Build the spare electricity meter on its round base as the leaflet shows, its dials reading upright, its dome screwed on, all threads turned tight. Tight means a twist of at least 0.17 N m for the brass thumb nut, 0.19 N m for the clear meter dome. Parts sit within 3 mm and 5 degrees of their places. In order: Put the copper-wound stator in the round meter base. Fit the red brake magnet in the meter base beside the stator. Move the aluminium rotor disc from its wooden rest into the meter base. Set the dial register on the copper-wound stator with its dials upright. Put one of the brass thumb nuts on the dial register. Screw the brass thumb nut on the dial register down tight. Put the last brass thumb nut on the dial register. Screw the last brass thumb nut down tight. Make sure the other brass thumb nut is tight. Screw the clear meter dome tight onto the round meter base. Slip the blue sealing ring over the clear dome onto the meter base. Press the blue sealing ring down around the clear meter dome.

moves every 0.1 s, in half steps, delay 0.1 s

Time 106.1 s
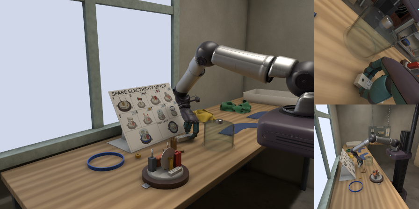C513 R541602532485599500546507411023t515528624i523565625m506565625r490541557l478541552e552499484

R465438418500570500500r500502499l500501499
R462442415499574501500
R462448415499576501500
R462456415499576501500
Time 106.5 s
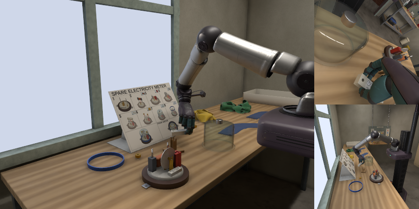C513 R535592520486599506508507401023t515528624i523565625m506565625r490543556l478542551e552484474

R463462414497576500500
R462466412497576500500
R460468414499576501500
R460472414499576501500
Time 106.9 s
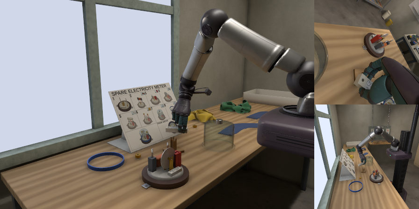C513 R528586506490599511466507406023t515528624i523565625m506565625r490543556l478542551e554473463

R462476415499576501500
R462478415499576501500
R462480415500576500500
R462480415500574500500
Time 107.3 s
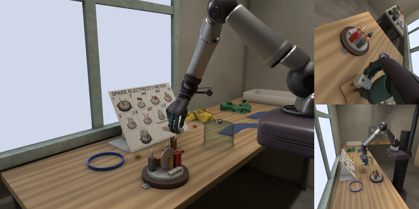C513 R521582492495599514430506429023t515528624i523565625m506565625r490543556l478542551e557463449

R463480416500574500500
R463480416500576503500
R463480416500576503500
R463478416500576503500
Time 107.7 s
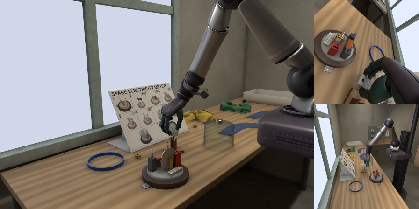C513 R515579479501599515407506465023t515528624i523565625m506565625r490543556l478542551e563455435

R463478416500576500500
R462476415500576500500
R462474415500576500500
R462472418501576501500
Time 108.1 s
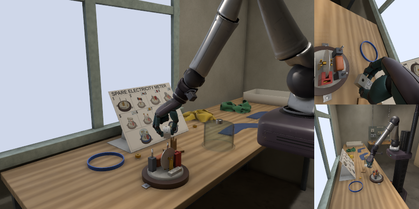C513 R508576465507599513400506507023t515528624i523565625m506565625r490543556l478542551e570450425

R460468419501576501500
R462470421501574501500
R465476421501574501500
R472496430500562500500
